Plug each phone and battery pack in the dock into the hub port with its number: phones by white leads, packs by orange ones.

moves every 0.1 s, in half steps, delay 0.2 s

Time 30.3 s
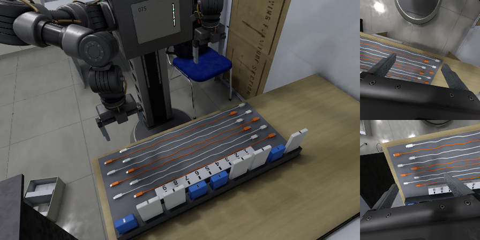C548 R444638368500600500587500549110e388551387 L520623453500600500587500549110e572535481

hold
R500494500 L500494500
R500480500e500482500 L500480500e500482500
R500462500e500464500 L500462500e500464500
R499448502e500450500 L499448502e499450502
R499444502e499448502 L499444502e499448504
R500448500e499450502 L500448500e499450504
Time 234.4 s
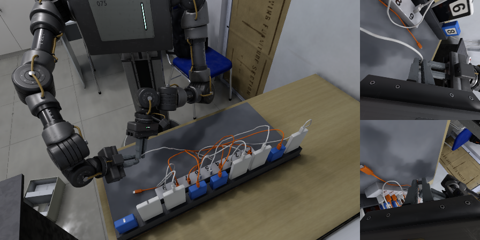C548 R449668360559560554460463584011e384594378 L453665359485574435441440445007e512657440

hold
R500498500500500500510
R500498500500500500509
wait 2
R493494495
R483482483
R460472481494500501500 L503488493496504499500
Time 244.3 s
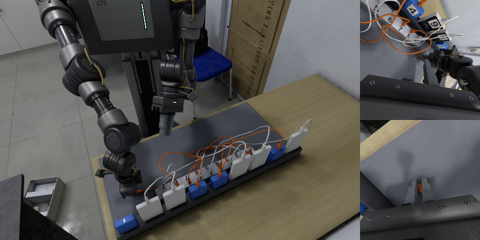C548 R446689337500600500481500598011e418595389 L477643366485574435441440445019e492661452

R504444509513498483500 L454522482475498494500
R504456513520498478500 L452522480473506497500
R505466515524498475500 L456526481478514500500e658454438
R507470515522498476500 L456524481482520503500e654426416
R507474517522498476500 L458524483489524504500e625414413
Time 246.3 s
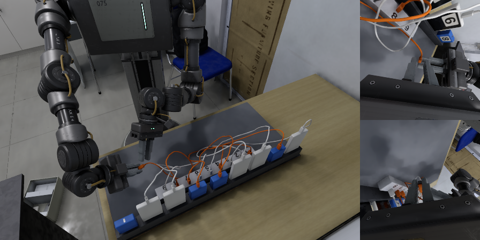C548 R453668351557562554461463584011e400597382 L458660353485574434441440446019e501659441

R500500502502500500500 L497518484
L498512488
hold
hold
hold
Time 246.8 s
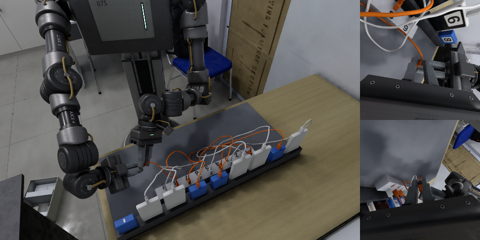C548 R454668351559559555460462583011e400599383 L457665350485574435441440446019e510656436

L500500500500500500481
hold
hold
hold
R500500500500500500510
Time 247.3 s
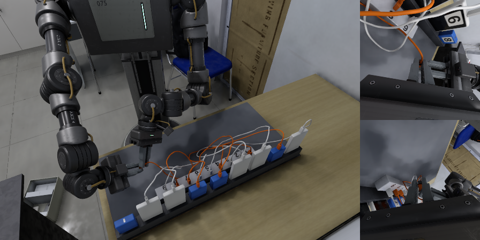C548 R454668351559559555460462584011e400599383 L457665350485574435441440446007e510656436

R500500500500500500509
hold
hold
R495496497
R485484486
R468474479496500501500e468466479 L502490498500500498500
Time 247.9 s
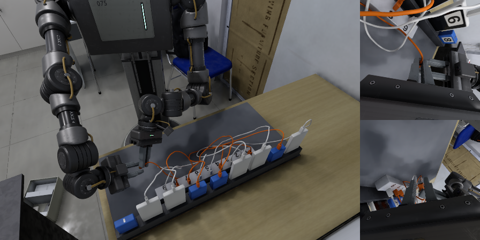C548 R454668351559559555460462584020e400599383 L457665350485574435441440446007e510656436

R447472489486500502500e422432463 L503462491501500492500
R428474507476498502500 L501430482500502486500
R414478531472496505500 L497408470500504478500
R407484547474494505500 L494396456499504472500
R408488555476494504500 L488398443498504468500
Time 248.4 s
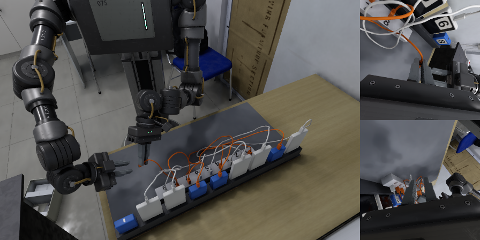C548 R443663350558565548461470587020e386589377 L458656347489575435437444446007e501655435

R411494558478496502500 L482406430498504466500
R415498562480498503500 L473422417498506464500
R416500566480498503500 L464442409497508462500
R416500566478496502500 L459468406497508460500
R422502563478496502500e393488549 L457496406499508460500
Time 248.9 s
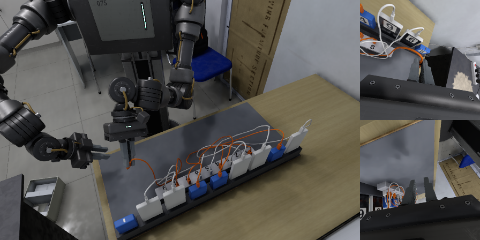C548 R421661364554576536459486590020e344585380 L453634331507575434422463450007e488639413

R438502552482498503500 L460528410499508462500
R458502538488498502500 L467556415500508464500
R479502520494498501500 L477582427498506468500
L486592444497506474500
R500500500500500500500 L495584462499504484500
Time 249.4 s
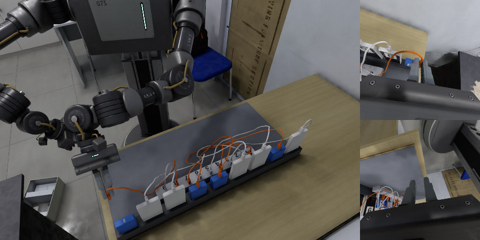C548 R405662376552582525457500590020e321583391 L443638309528567432411492455007e487609392

L500564480
L501536492
L500516500
hold
L498504502
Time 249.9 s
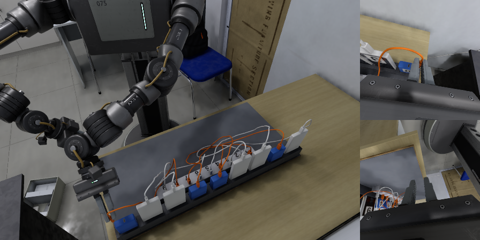C548 R405662377552582525457500590020e320583392 L443653302534564431410501457007e476601392

hold
L509502505
L526504510
L536510510
L534514508
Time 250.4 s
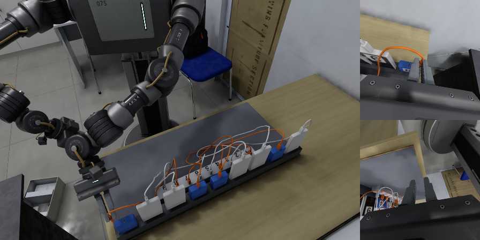C548 R405662377552582525457500590020e320583392 L443654302533564431410501457007e477602392

L519514507
L509512505
L500510502
L500510500
L500512500
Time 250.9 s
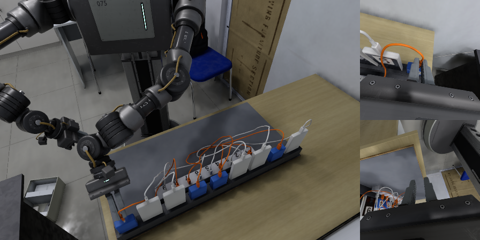C548 R405662377552582525457500590020e320583392 L449657304533564431410500457007e485606392

L500514500
L500522500
L502534498
L502532498
L502526500
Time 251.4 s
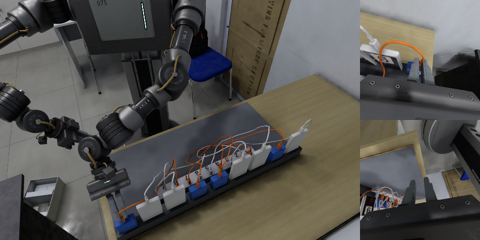C548 R405662377552582525457500590020e320583392 L449659304534563430410500457007e484606392

hold
L502526498504502501500
hold
hold
L502514500
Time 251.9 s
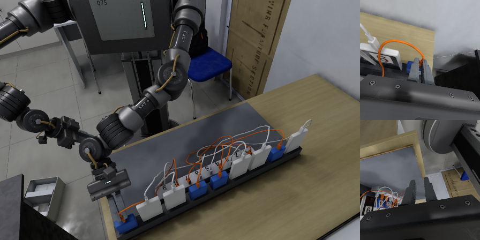C548 R405662377552582524457500590020e320583392 L449659304534562429410500457007e484607392

L502504500504500501512
L502500500504500501500
L500500500
R500498502
L499496504
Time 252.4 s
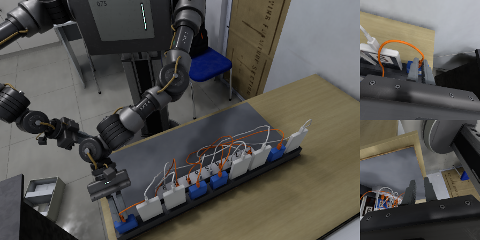C548 R405662376552582525457500590020e320583392 L449659304533563430410500457016e485607392

L491484518
L484470533
L473450554
L467436569
L461428578
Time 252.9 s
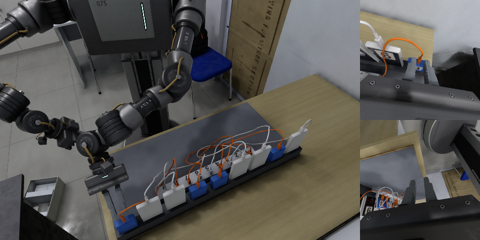C548 R405662377552582525457500590020e320583392 L447655308533564430410500457019e486608392

L463430576
L470442562
R500500500500500500540 L480458546500500500540
R500500500500500500540 L488478526500500500540
R500500500500500500540 L496492511500500498540
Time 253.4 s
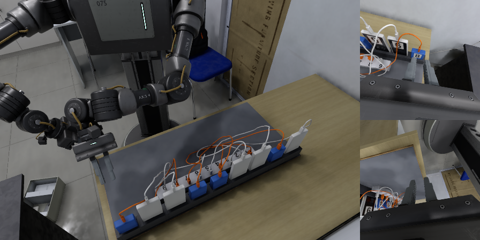C548 R405662377552582525457500590020e320583392 L439640325533564430410500457019e484617397

R500500500500500500540 L500498502502498498540
R502500500500500500540 L500500500500498500540
R500500500500500500540 L500500500500500500540
R500500500500500500540 L500500500500500500540
R500500500500500500527 L500500500500500500527
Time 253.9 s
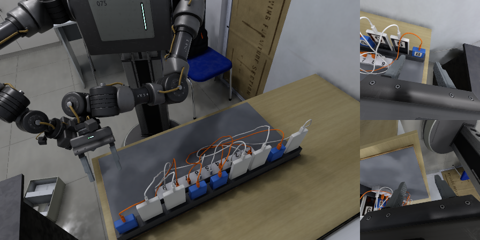C548 R405662377552582525457500590076e320583392 L438638327533564431410500457076e482619399

L500500500
hold
hold
hold
hold
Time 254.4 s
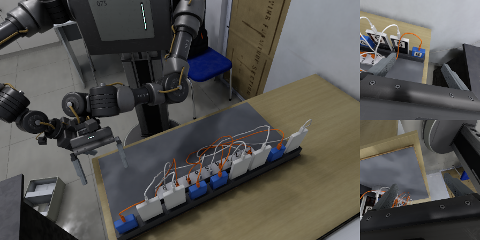C548 R405662377552582525457500590110e320583392 L438638327533564430410500457110e482618399

hold
hold
hold
hold
hold
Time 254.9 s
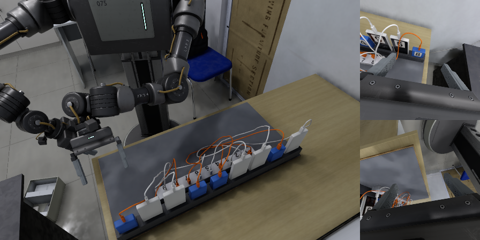C548 R405662377552582525457500590110e320583392 L438638327533564431410500457110e482619399

done
